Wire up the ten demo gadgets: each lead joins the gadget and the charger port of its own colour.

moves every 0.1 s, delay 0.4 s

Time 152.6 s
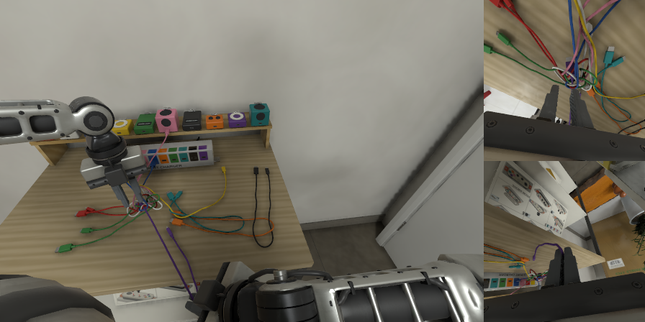C542 R478610271438574524464500407002e584563261 L436604321506599487589500546020e383529279 E525542

R506499494
R506499494 L500500499
R506500494500500501500
R506500494
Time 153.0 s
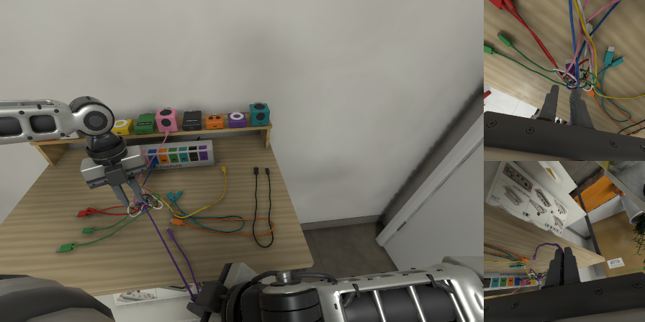C542 R479610270437574524464500407002e586563260 L436604321506599487589500546020e383529279 E525542

R506499493500499501500
R505499492500499501500
R506499492
R500500500500500500500
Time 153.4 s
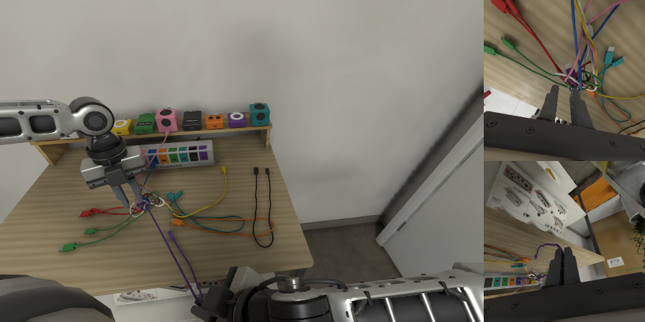C542 R481609269437573525463500407002e588564258 L435604321506599487589500546020e383529279 E525542

R497500501
hold
hold
hold
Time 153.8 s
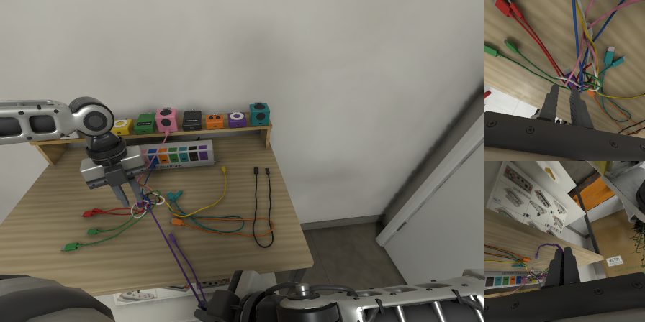C542 R482609269436573525463500407002e589564258 L435604321506599487589500546020e383529279 E525542

hold
R501500497500499500500 L495499502500497497500
L490498504499493493500
L486498505497488487500
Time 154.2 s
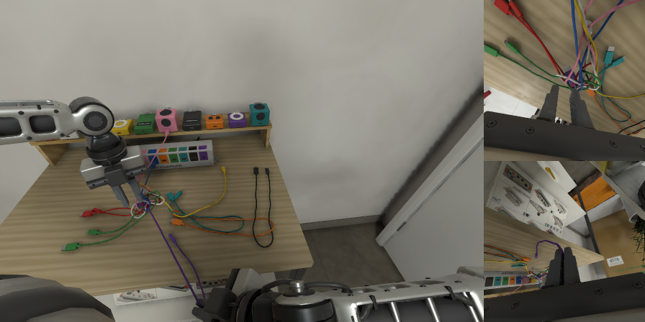C542 R482609269436573525463500407002e589564258 L435604321506599487589500546020e383529279 E525542

R501500498 L485499507497484482500
L487500507497482481500
L490501506497481481500
L493502505497481481500
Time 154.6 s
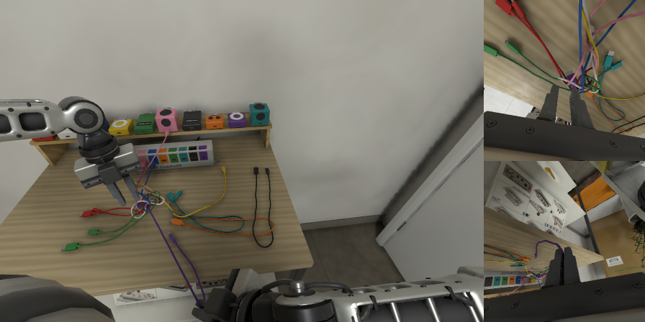C542 R482609269436573525464500407002e589564258 L432604323518597486583492555020e382526275 E525542

L495503505497482481500
L498505504498484482500
L500507503498486485500
L501507501498491491500
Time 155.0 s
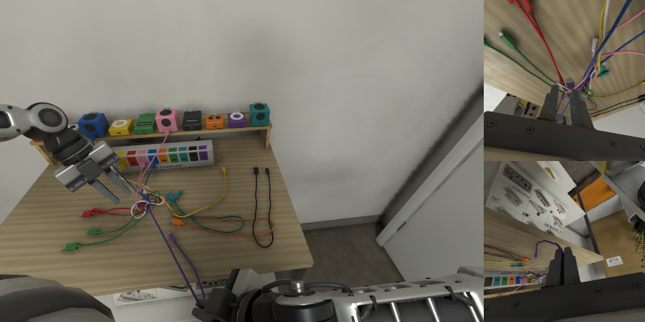C542 R482609269436573525464500407002e589564258 L427604325548587492560474576020e380522269 E525542

L503506500499496496500
L502504500
hold
hold
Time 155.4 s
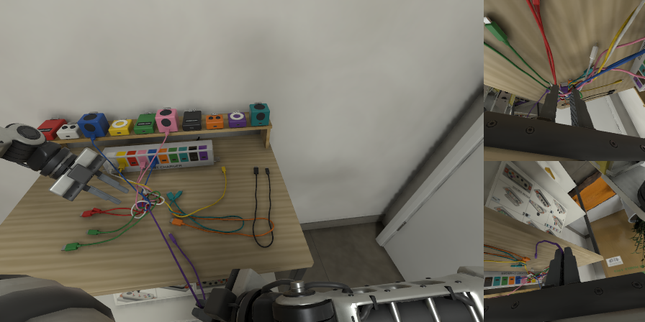C542 R482609269436573525464500407002e589564258 L426607327566575500538466586020e380524269 E525542

L501499499
hold
L502501499
L504504500
L506506499
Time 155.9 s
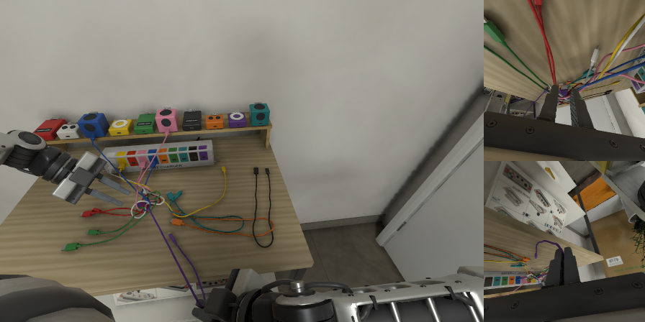C542 R482609269436573525464500407002e589564258 L427608327567574501536466587020e380524269 E525542

L506506499
L507507499
L507507500
L506507500
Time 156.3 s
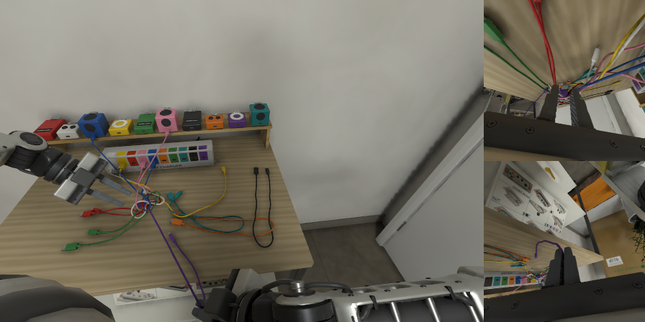C542 R482609269436573525464500407002e589564258 L428609327567574501536466587020e380525270 E525542

L505506499
L505504499
L504502499
hold
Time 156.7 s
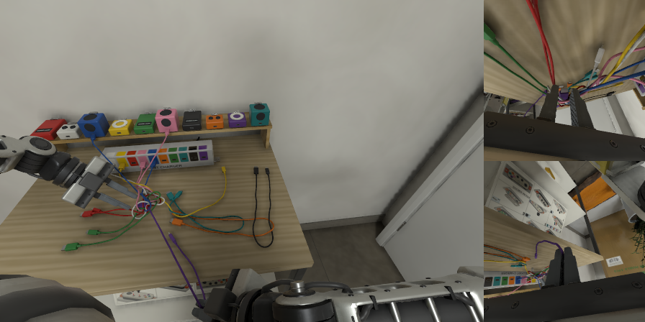C542 R482609269436573525464500407002e589564258 L431612327567574501536466587020e381526272 E525542

hold
hold
hold
L501500499500500500480
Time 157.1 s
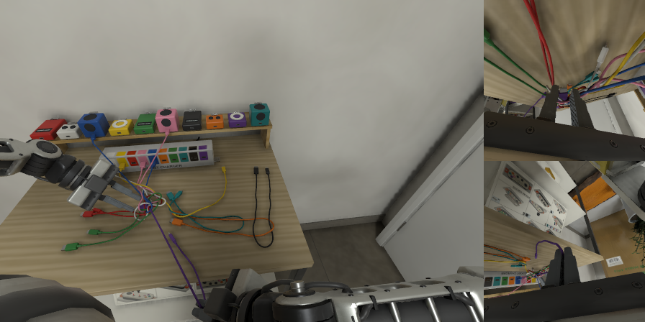C542 R482609269436573525464500407002e589564258 L432614327567574501536466587020e381526272 E525542

hold
hold
hold
hold
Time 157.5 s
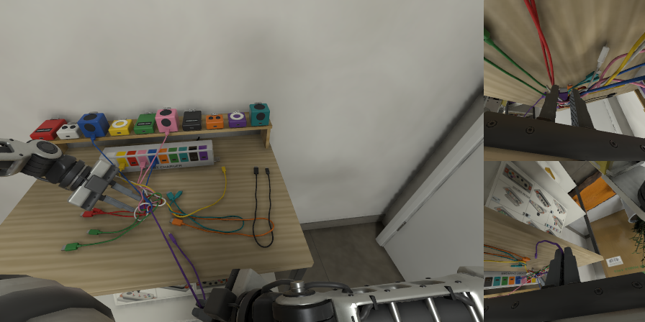C542 R482609269436573525464500407002e589564258 L432614327567574501536466587006e381526272 E525542

hold
hold
L499498500500501499520
L497496500499501497500
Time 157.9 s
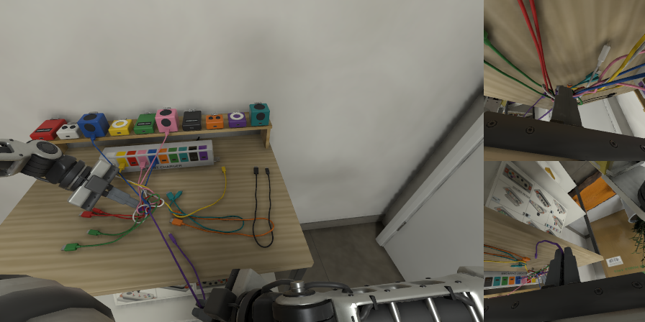C542 R482609269436573525464500407002e589564258 L432614327567574501536466587000e381526272 E525542

L495496500498501493500
L493496501499500490500
L496500501499500490500
L501504501499500493500
L505506501
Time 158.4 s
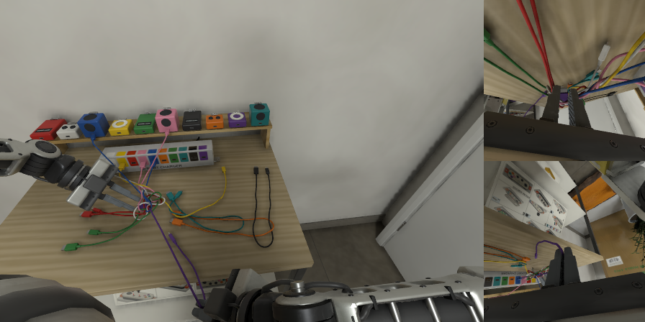C542 R482609269436573525464500407002e589564258 L431613327569572500536466587020e381527273 E525542

L506506500500500499500
L505504500
L503502500
hold
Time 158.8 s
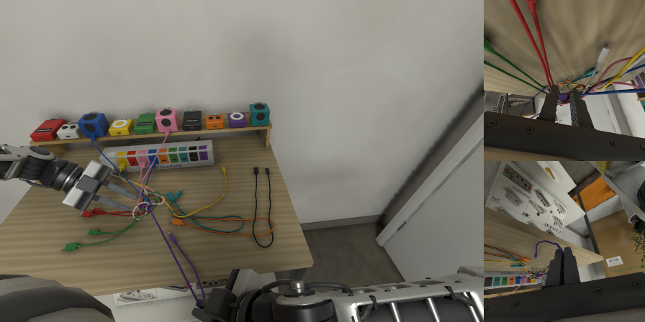C542 R482609269436573525464500407002e589564258 L430614327578563499531463587020e382530276 E525542

L501500499
hold
hold
L500501499500500500480
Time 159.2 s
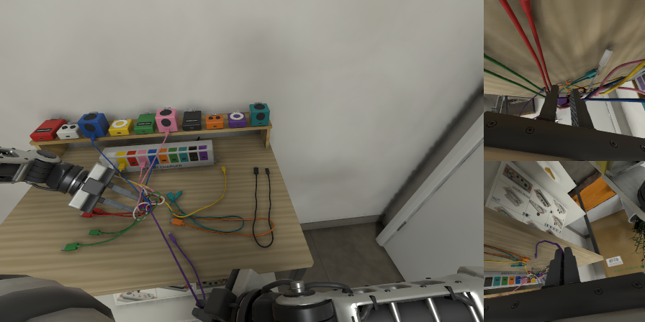C542 R482609269436573525464500407002e589564258 L432615327578562499531463587020e382531276 E525542

L501502498
hold
L501501498
hold
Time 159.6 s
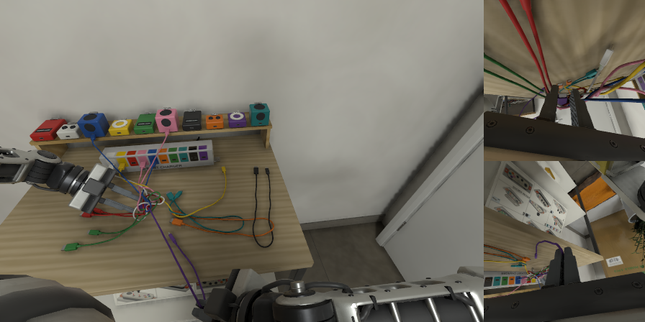C542 R482609269436573525464500407002e589564258 L432615327578562499531463587020e382530276 E525542

hold
hold
hold
L500500500500500500527
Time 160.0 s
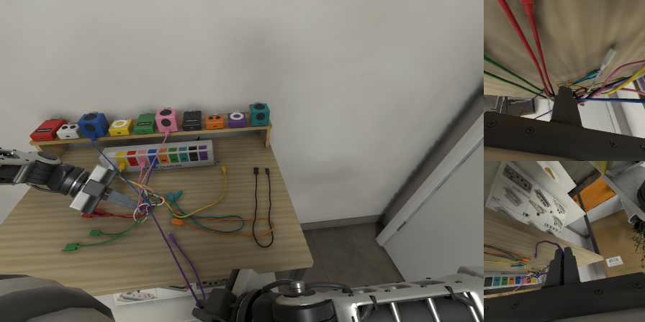C542 R482609269436573524464500407002e589564258 L432616326578562499531463587000e382531276 E525542

hold
hold
hold
L501500499
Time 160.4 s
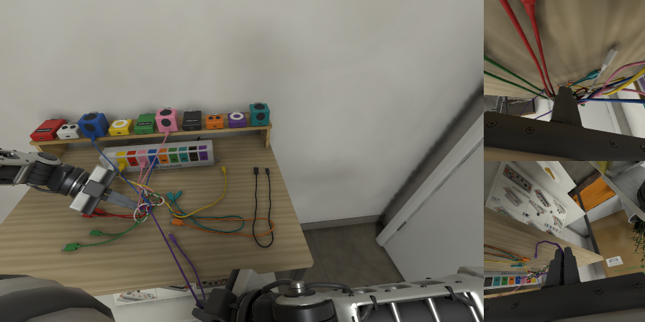C542 R482609269436573524464500407002e589564258 L432616326578562499531463587000e382531276 E525542

hold
L502500499
L503500498
L503500498
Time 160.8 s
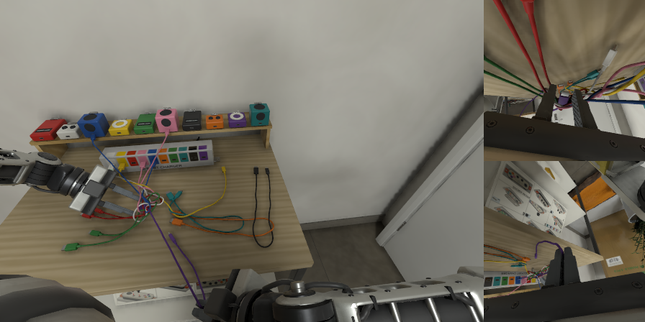C542 R482609269436573525464500407002e589564258 L432616326578562499531463587027e382531277 E525542

L502500498
hold
hold
hold
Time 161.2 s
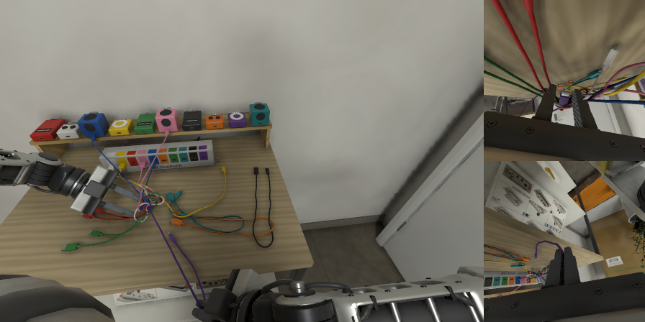C542 R482609269436573524464500407002e589564258 L433616326578562499531463587027e382530276 E525542

L502501500500501500495
L502502500
L502503501
L503504501
L503504501
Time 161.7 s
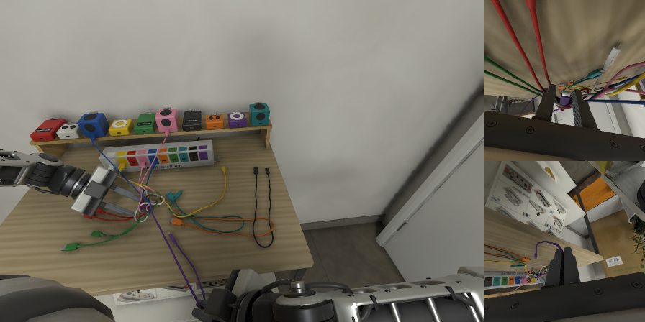C542 R482609269436573524464500407002e589564258 L433616326578562499531463588027e382531277 E525542

L502503501
L501502501
L501501500
L501501500
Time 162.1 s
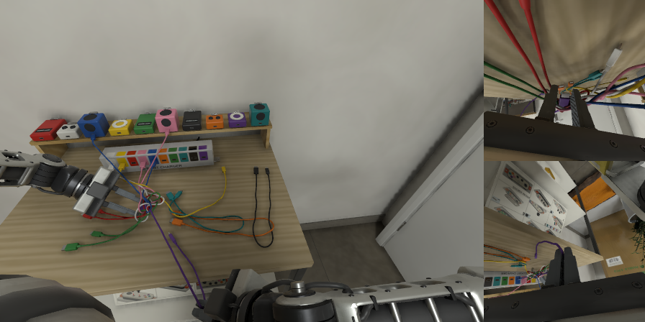C542 R482609269436573525464500407002e589564258 L435618326578562498532463587022e383532278 E525542

hold
hold
hold
L500500500500500500478
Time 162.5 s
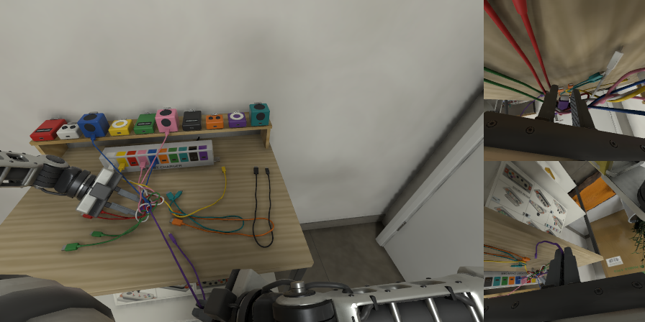C542 R482609269436573524464500407002e589564258 L435619326578562498532463587022e383532278 E525542

hold
hold
hold
hold
hold
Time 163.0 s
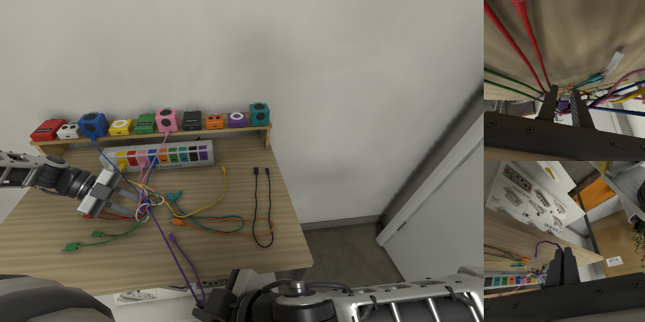C542 R482609269436573524464500407002e589564258 L435619326578562498532463587016e383532278 E525542

L500499499502498502500
L500497499505496504500
L499496499507494505500
L499496499508493506500e493492482
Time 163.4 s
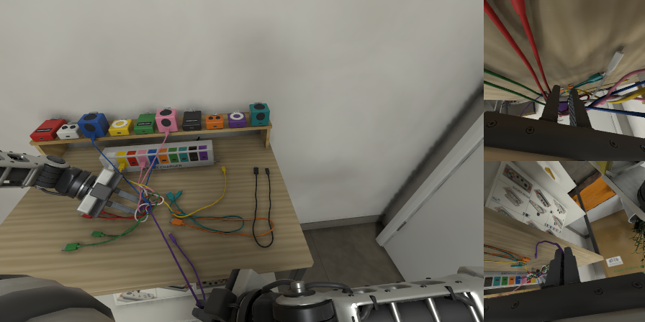C542 R482609269436573525464500407002e589564258 L435619326578562498532463587016e383532278 E525542

L499496499508493507500e494492481
L499496499508493506500e494492480
L499496498508493506500e496493483
L499496498508493506500e496495482
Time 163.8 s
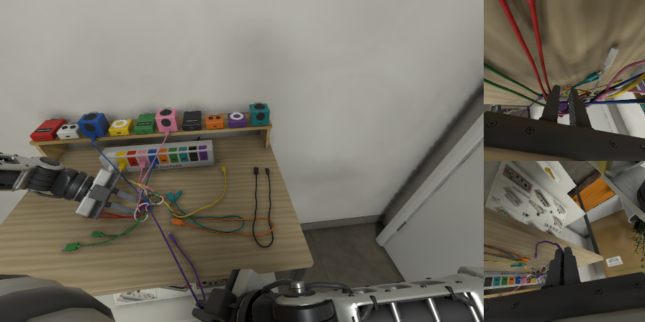C542 R482609269436573524464500407002e589564258 L434618326573568510527457586016e381528272 E525542

L499496498508493506500e497494484
R500500499 L500495498508493506500e498494486
L500496497507493507500e499493489
L500496497507493506500
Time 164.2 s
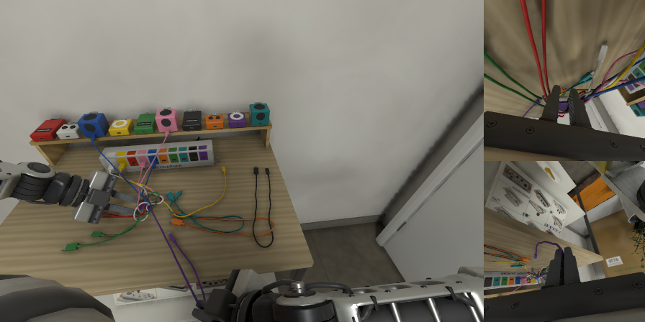C542 R482609268436573524464499407002e589564258 L434616326564572526523449583016e379525264 E525542

L500496497508494506500
L500496497508494506500
L501496497508494506500
L500500500499501500500
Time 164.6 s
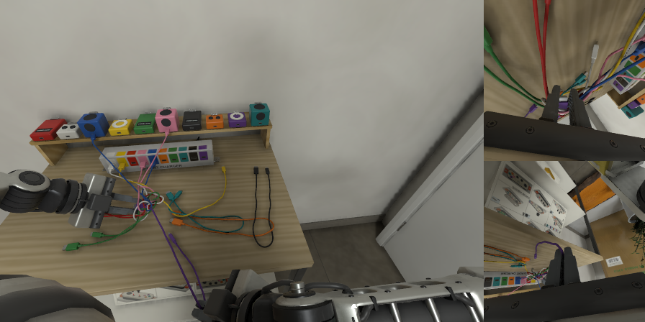C542 R482609268436573524464499407002e589564258 L433614326553574542519442579016e378522259 E525542

L500502500496504497500
hold
hold
hold
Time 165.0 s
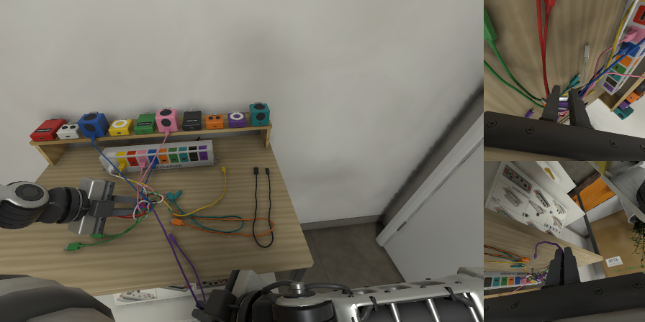C542 R481609268436573524464499407002e589564258 L433613325546573550518437576016e378519259 E525542

hold
hold
hold
L500498499502496500500
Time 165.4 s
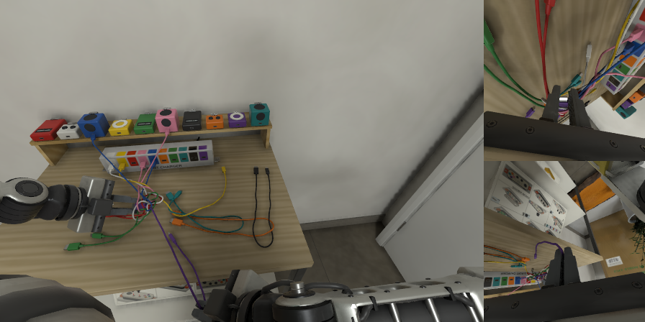C542 R481609268436573524464500407002e589564258 L433613326548573548518438576015e378521258 E525542

L500496498506492500500
L499496497508489500500
L500495497508489500500
L500495498508489500500
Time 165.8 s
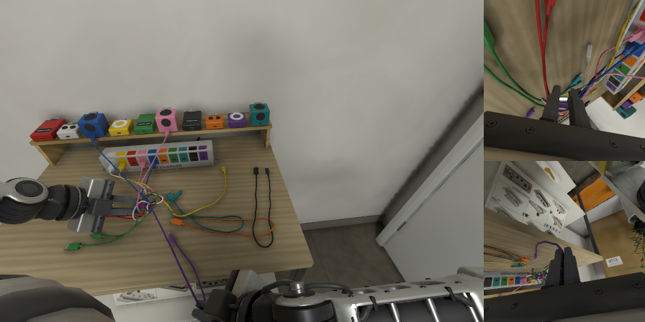C542 R482609268436573524464499407002e589564258 L433613325547572550516437576015e378520258 E525542

L500495497509489500500
L499494497509488500500e500503502
L499494497509488500500e501502510
L500495497509488500500e501504515
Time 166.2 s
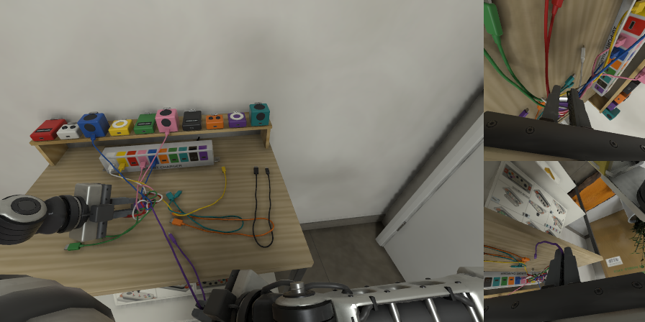C542 R481609268436573524464499407002e589564258 L432612325538566565504429570015e378522254 E525542

L500495497509488500500e503508520
L500495496510487500500e503510525
L500496496509488500500e504512526
L500497498e503507515
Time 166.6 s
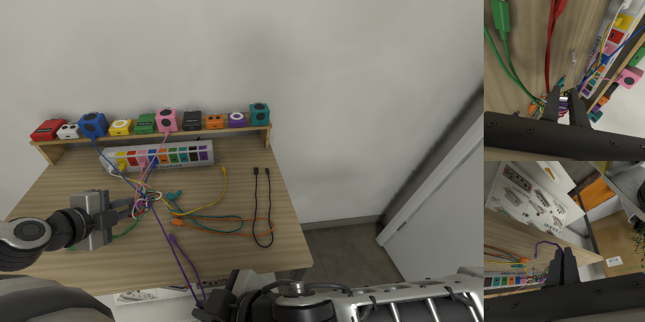C542 R481610269436573524464500407002e589564258 L432610324525556579493420559015e378524258 E525542

hold
hold
hold
hold
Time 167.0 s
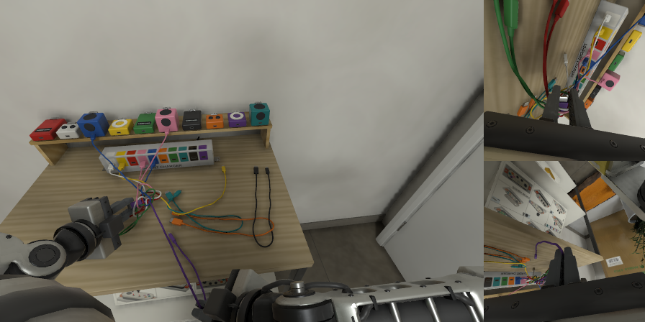C542 R481609268436573524464499407002e589564258 L432608322512547587485414548015e379527266 E525542

hold
hold
hold
R502500498 L501499498
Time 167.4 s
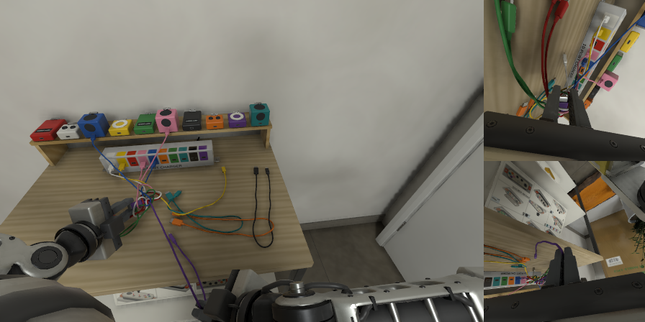C542 R481610269436573524464500407002e589564258 L432608323512547587485414548015e379527267 E525542

R504499497 L501499497
R505499496500500501500 L502499496500500499500
R505499495 L503498495500501499500
R506499494 L503498494500501499500
R506498494501499501500 L503498494500501498500e500496501
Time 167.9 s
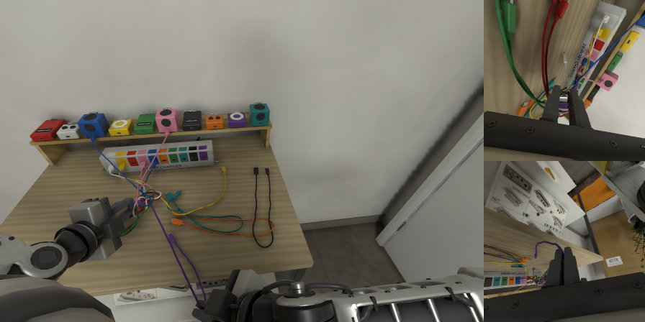C542 R482609268436573524464500407002e589564258 L432608322512547587485414548015e379527267 E525542

R507499494 L503498494500502498500e501496502
R507499493 L504498493
R500500499500500500500 L500499499500500500500
R498501499 L500500500
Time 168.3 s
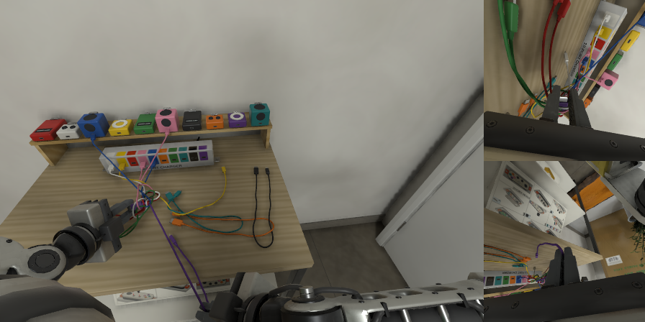C542 R484609267435572525464500407002e592564256 L433607321513547587484414548015e379527267 E525542

L501499499500501500500
hold
hold
hold
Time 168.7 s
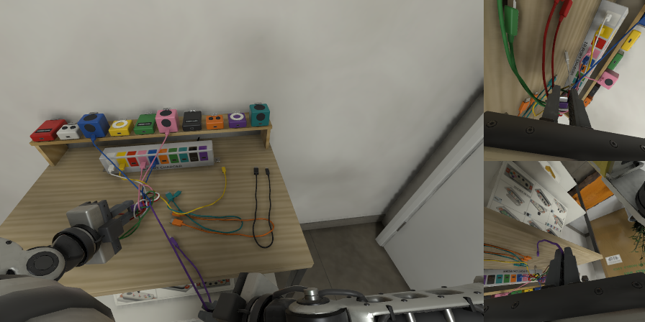C542 R484609268435571525464500407002e592565256 L433608321514547587484414549015e379527267 E525542

hold
R498500499 L498501500496503498500
R495500501500499501500 L495502502492505497500
R494500503 L492503503491506498500
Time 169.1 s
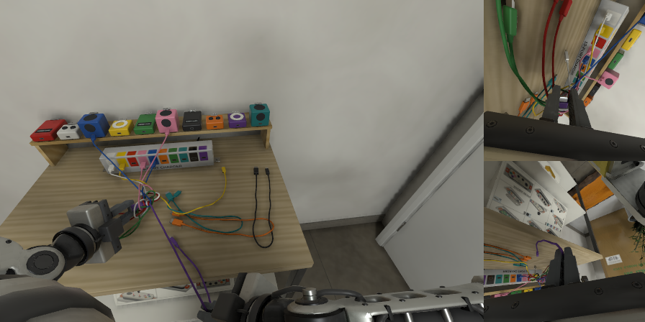C542 R484609268435571526464500407002e592565255 L433608321514547587484414549015e379526267 E525542

R495500505 L492503504491505498500
R495500506 L492503505491505498500
R494500505 L493503505491505498500
R494499505 L493503505491505498500
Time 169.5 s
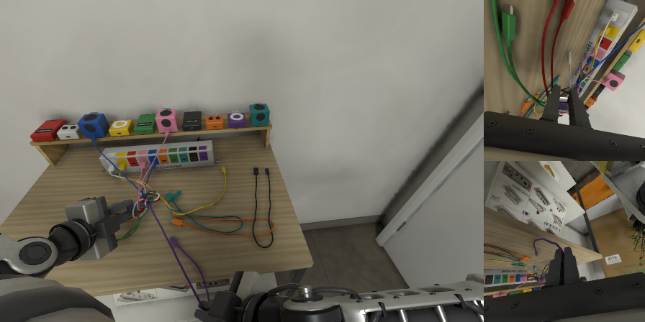C542 R482609269434571525465500407002e590565257 L431609322521554582485419557015e378522262 E525542

R494500506 L492503505491505498500
R494500507 L492503505491505498500
R494500506500500501500 L493504505491505498500
R494500506 L493504505491505498500
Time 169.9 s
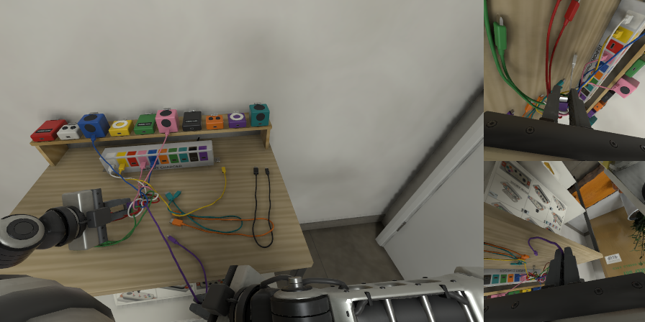C542 R479609271434571525465500406002e588565258 L428610324529564571488428569015e379517258 E525542

R494500505 L493503504491505498500
R494500506 L494504503491505500500
R494500506 L495506503490505501500
R494500506 L496507503490505502500
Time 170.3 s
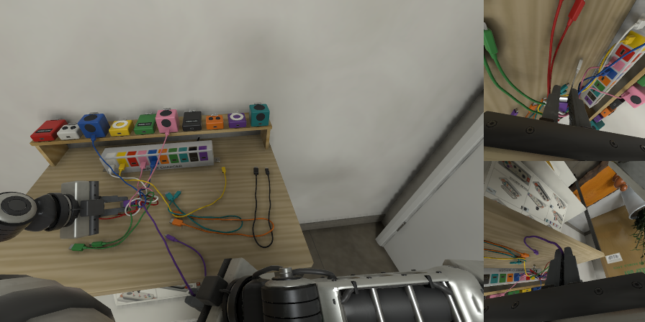C542 R477610274433570525465500406002e585565260 L425612326536572560491439579015e379516256 E525542

R494500506 L495506503490505503500
R494500506 L495506502490505503500
R494500507 L495506502491505502500e505499516
R494500506500500501500 L494506503491505502500e504502515
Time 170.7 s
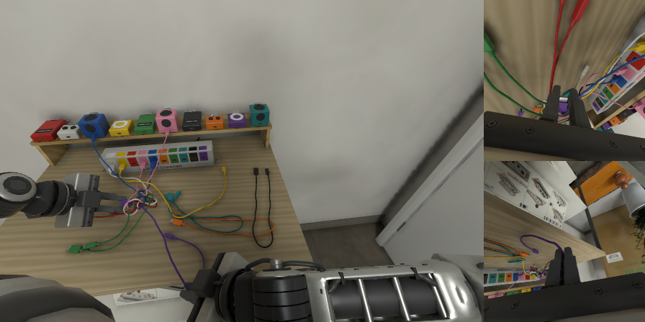C542 R474610276433570525465499406002e583565261 L423614327540580546498451587015e380515261 E525542

R494500506 L495507503490505502500
R493500506 L495506503490505503500
R493501506 L495506502491505503500
R494501506 L494506502491505502500
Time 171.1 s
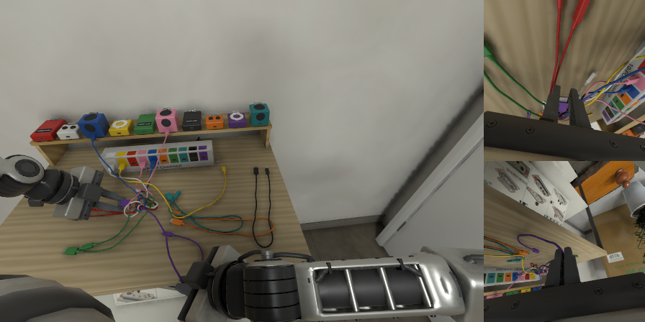C542 R472609279433570525465499406002e580564263 L420616328540587530507464593015e382514268 E525542

R494500506 L495506503490506502500
R494500506 L495507503490506502500
R495500505 L495506502491505502500
R497500503 L497504501494503501500
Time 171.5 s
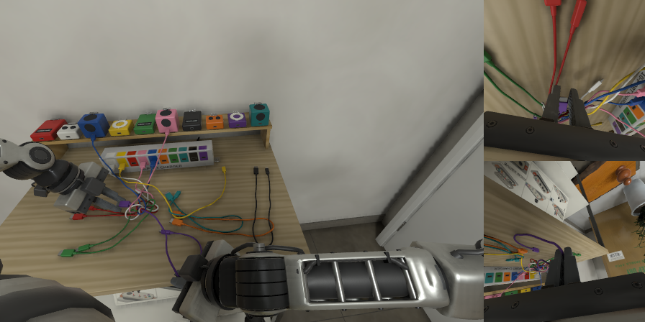C542 R469610282433570525465499406002e577564264 L418619329538591515515478596015e382517273 E525542

L499501501498501501500
hold
R500500500
hold
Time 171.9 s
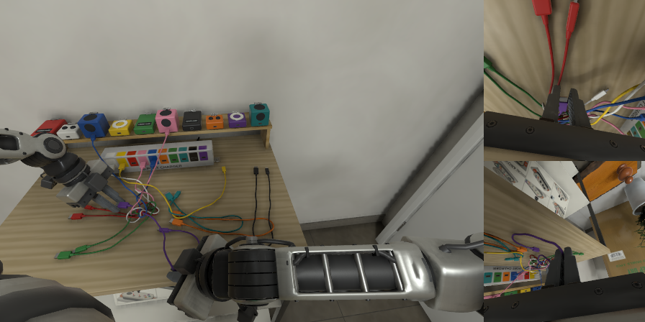C542 R466610284433570525465499406002e575564265 L416621330536593500522491597015e383523277 E525542

hold
hold
hold
hold
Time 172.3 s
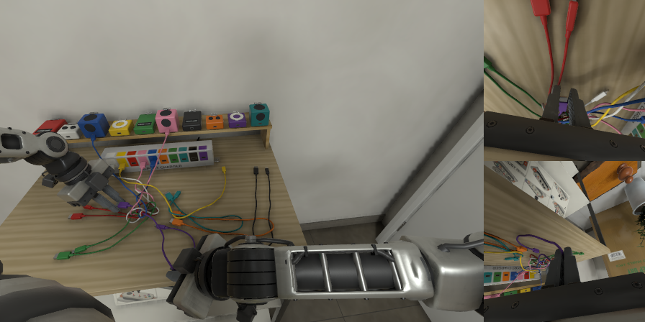C542 R466610284433570525465499406002e575564265 L416621330536593500522491597015e383523277 E525542

hold
hold
hold
hold
